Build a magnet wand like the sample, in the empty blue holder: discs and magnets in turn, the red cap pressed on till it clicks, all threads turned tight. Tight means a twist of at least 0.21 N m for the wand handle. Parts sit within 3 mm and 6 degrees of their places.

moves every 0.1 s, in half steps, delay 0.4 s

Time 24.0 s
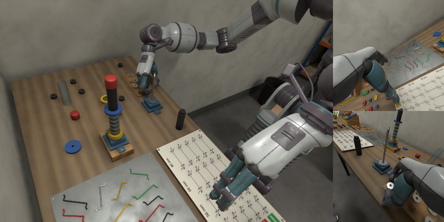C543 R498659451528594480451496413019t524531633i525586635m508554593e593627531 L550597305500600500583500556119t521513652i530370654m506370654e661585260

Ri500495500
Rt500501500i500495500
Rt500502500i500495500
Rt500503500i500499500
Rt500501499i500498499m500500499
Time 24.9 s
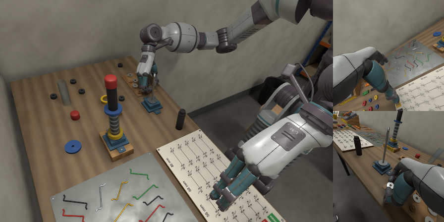C543 R498659451528594480451496413009t524536634i526576636m508554593e593627531 L550597305500600500583500556119t521513652i530370654m506370654e661585260

R500492500t501507498i501493497m501500496
R501482498t500505498i500495498m501500496
R500462487502502501500m500500496
R499444475502504499500m500500496
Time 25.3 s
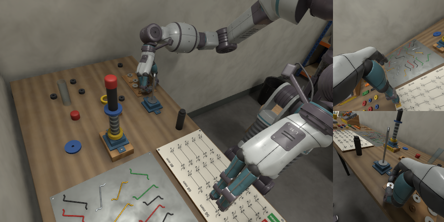C543 R498659451528594480451496413008t524537633i527575635m508554590e593627531 L550597305500600500583500556119t521513652i530370654m506370654e661585260

R497424462501506498500m500500496e468494495
R498416451501508498500t500506498i501493497m500501497e461496491
R497412445502508499500i501494497m500501498e453494488
R496412444502508499500i501493497
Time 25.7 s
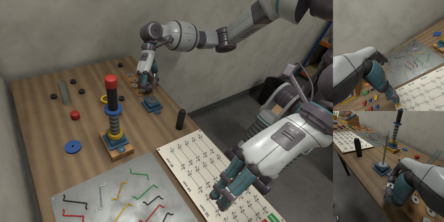C543 R498655450528594480451497413008t524537633i526576636m509554584e592626532 L550597305500600500583500556119t521513652i530370654m506370654e661585260

R496410444501510498500t501508497i502492496
R497416447501510498500t501509497i502491496
R499428454500508500500t501510496i502490495
R498442464500506500500t501511495i502489494
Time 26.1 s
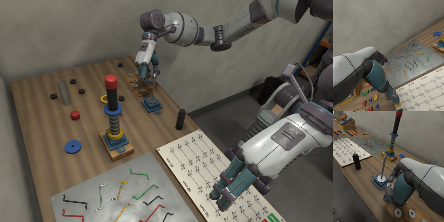C543 R498639440528594481446498416008t524537633i526576636m509555579e584625531 L550597305500600500583500556119t521513652i530370654m506370654e661585260

R500468479
Rt501509496i501490495
Rt500505498i500493497m500501499
R499500502t500504498i500494497
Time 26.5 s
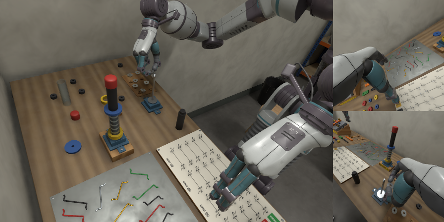C543 R497621429527594480441500419008t524538633i527575636m509555579e572621528 L550597305500600500583500556119t521513652i530370654m506370654e661585261

hold
hold
hold
R505500497496500505500
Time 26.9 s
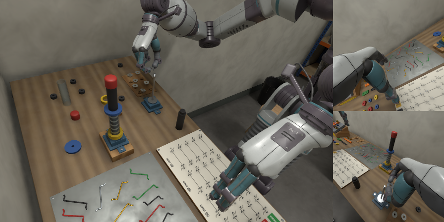C543 R497617427527594480440500420008t525538633i526575636m509556579e568620528 L550597305500600500583500556119t521513652i530370654m506370654e661585261

R512502493495500511500
R517502492492500514500
R517502492492500514500
R515502492492500514500
